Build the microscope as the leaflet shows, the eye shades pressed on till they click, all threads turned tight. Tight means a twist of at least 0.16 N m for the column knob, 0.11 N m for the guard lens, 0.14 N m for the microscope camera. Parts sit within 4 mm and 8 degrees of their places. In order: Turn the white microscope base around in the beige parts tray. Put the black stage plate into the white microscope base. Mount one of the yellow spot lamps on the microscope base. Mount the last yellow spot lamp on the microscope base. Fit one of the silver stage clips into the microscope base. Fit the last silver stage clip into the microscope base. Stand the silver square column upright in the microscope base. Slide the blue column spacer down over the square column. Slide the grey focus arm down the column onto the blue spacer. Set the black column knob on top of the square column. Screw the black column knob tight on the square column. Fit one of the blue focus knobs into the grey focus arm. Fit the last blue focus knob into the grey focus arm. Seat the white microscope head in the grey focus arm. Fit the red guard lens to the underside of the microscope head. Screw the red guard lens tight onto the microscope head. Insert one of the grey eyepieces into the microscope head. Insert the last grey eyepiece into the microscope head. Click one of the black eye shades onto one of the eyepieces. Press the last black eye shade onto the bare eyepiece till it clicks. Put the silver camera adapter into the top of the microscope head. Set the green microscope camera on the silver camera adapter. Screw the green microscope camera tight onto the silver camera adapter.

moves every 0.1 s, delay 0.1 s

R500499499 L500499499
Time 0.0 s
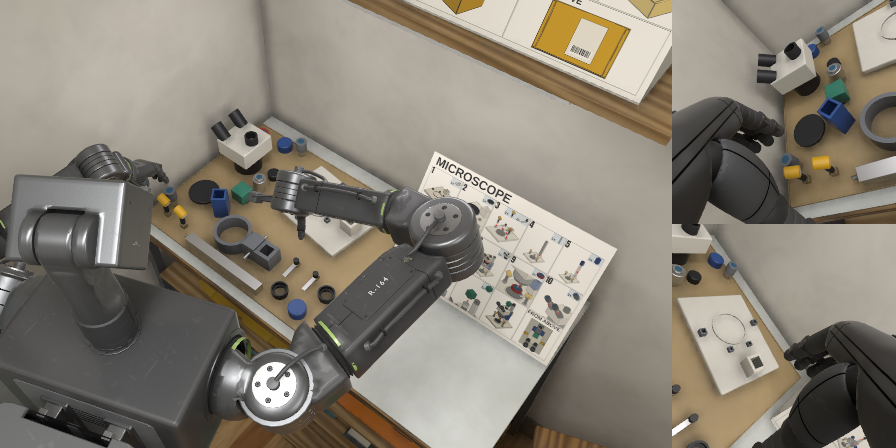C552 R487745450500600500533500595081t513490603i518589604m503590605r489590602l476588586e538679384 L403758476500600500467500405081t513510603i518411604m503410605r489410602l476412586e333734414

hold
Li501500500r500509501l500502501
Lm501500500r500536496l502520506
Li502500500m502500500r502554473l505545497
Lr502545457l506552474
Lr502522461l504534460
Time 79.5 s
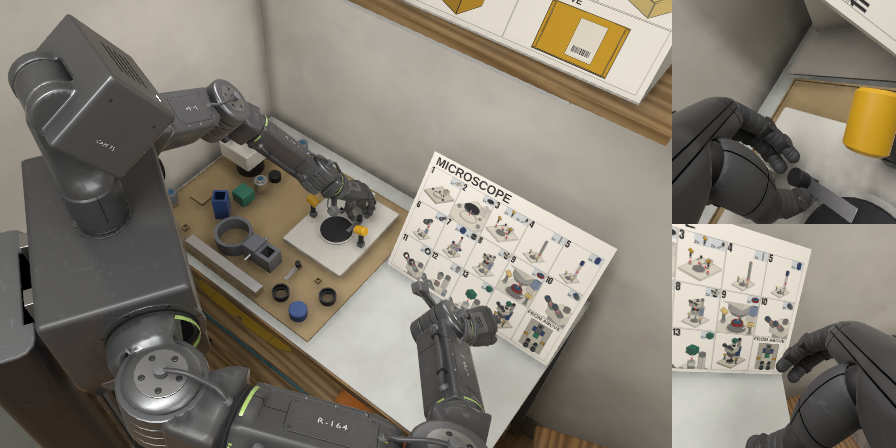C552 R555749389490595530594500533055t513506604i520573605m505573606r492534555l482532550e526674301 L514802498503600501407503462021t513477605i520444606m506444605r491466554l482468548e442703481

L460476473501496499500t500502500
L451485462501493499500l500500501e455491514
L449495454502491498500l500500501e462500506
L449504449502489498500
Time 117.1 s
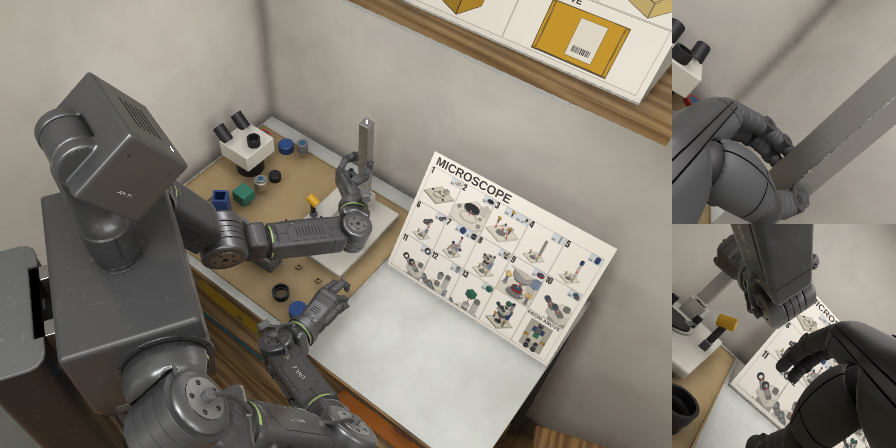C552 R499794431544575550544434561055t513506604i520573605m505573606r492534555l482532550e499742334 L516770512560500580580504440020t512477604i520444605m506445605r491464547l482465543e443752441

L499500499498500499500
L500500499t504481494
L500501499498500500500
hold
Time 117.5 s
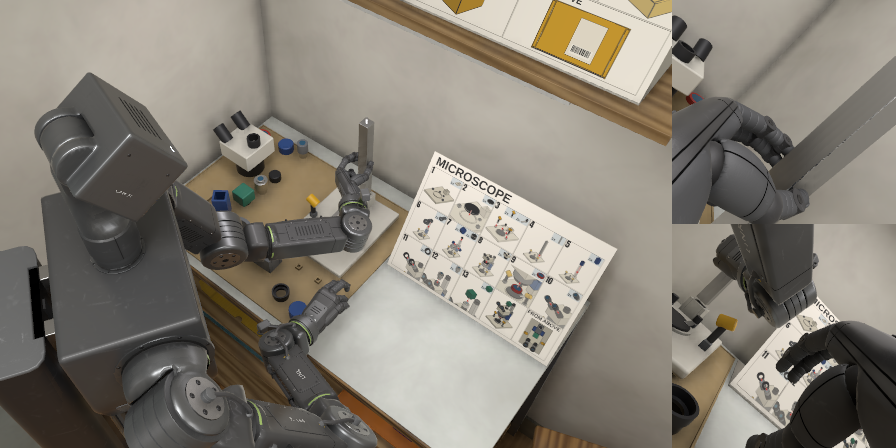C552 R499794431544575550544434561055t513506604i520573605m505573606r492534555l482532550e499742334 L516771512560501580580503440020t512477604i520444605m506445605r491464547l482465543e443752440

hold
L499499498
hold
hold
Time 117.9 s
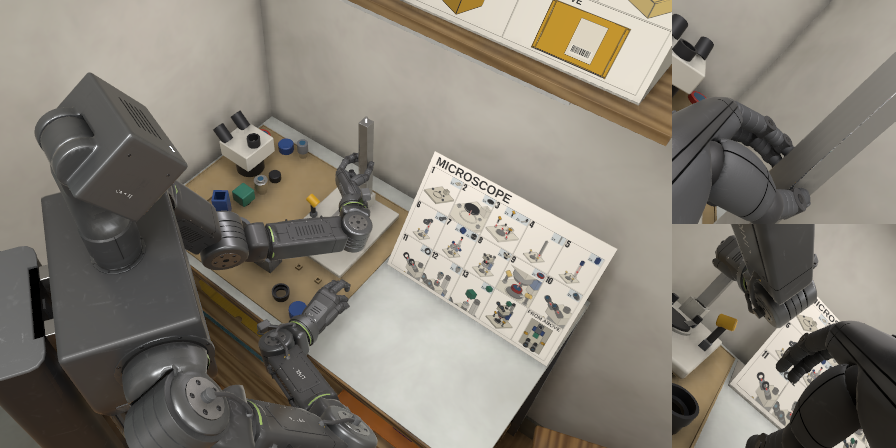C552 R499794431544575550544434561055t513506604i520573605m505573606r492534555l482532550e499742334 L517772512560502580580502440020t512477604i520444605m506445605r491464547l482465543e443752440

hold
hold
hold
hold
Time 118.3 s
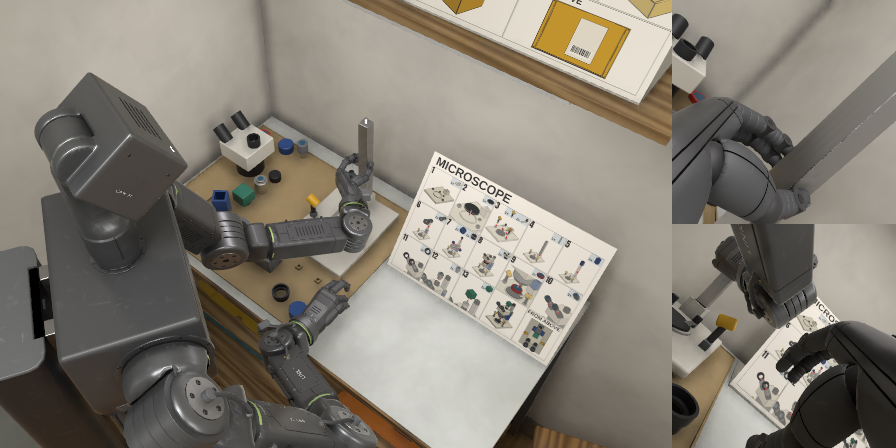C552 R499794431544575550544434561055t513506604i520573605m505573606r492534555l482532550e499742334 L517772512560502580580502440020t512477604i520444605m506445605r491464547l482465543e443752440

hold
hold
hold
hold
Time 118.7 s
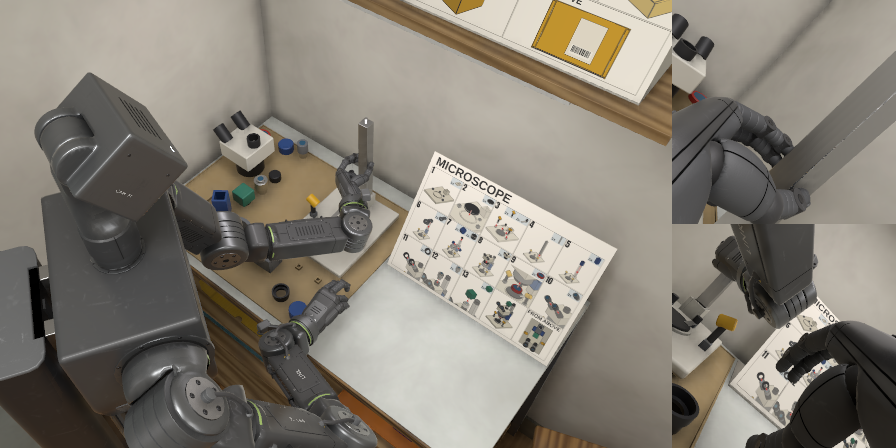C552 R499794431544575550544434561055t513506604i520573605m505573606r492534555l482532550e499742334 L517772512560502580580502440020t512477604i520444605m506445605r491464547l482465543e443752440

L498498499
hold
L498499499
L498499499
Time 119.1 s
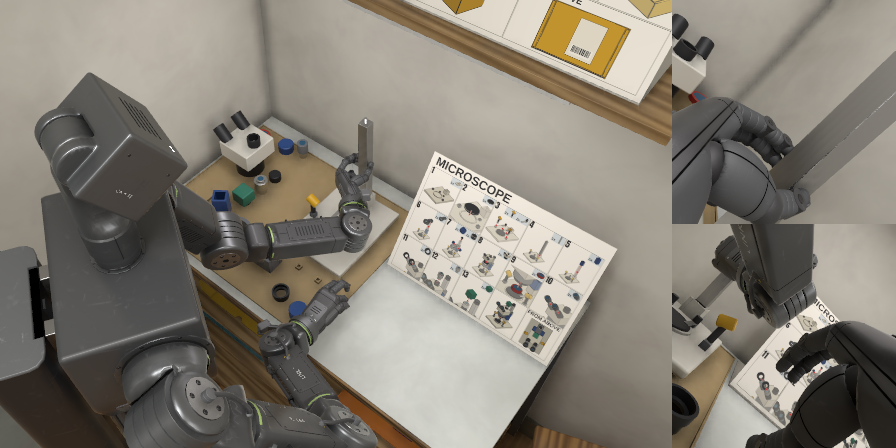C552 R499794431544575550544434561055t513506604i520573605m505573606r492534555l482532550e499742334 L516772512560502580580502440020t512477604i520444605m506445605r491464547l482465543e443752440

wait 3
L499498499
hold
L498498500
hold
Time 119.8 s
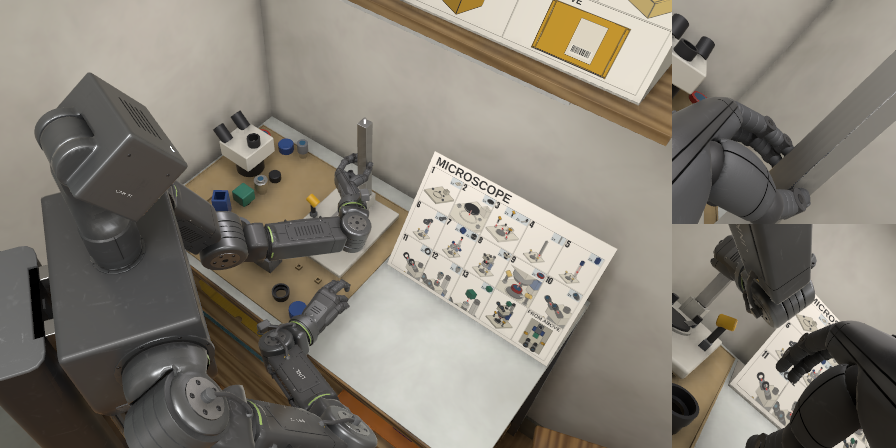C552 R499794431544575550544434561055t513506604i520573605m505573606r492534555l482532550e499742334 L516772513560502580580502440020t512477604i520444605m506445605r491464547l482465543e442752440

L499499499
hold
L499500498
L499500499
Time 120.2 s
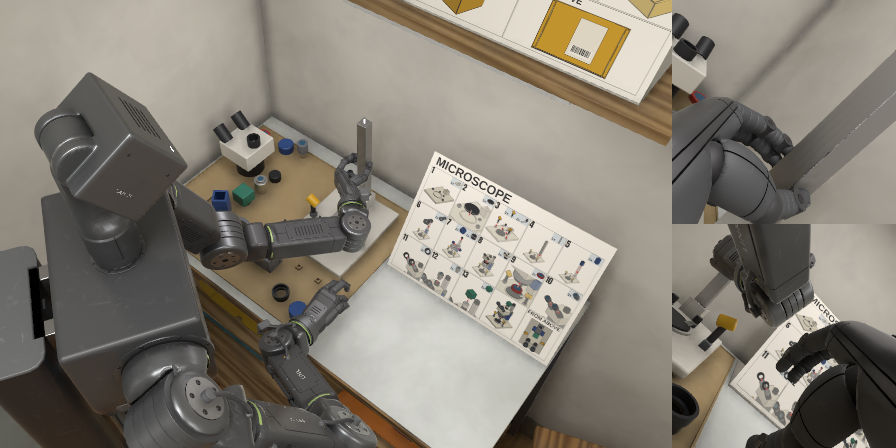C552 R499794431544575550544434561055t513506604i520573605m505573606r492534555l482532550e499742334 L516772513560502580580502440020t512477604i520444605m506445605r491464547l482465543e442752440

L499501499
L499501499
L499502498
hold
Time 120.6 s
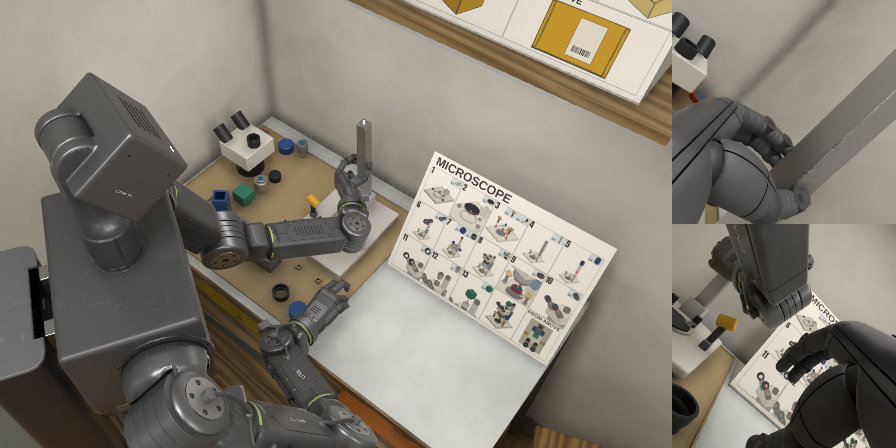C552 R499794431544575550544434561055t513506604i520573605m505573606r492534555l482532550e499742334 L516773513560502580580502440020t513477604i520444605m506445605r491464547l482465543e443752440

hold
hold
L499499499
L500500499
L500502498
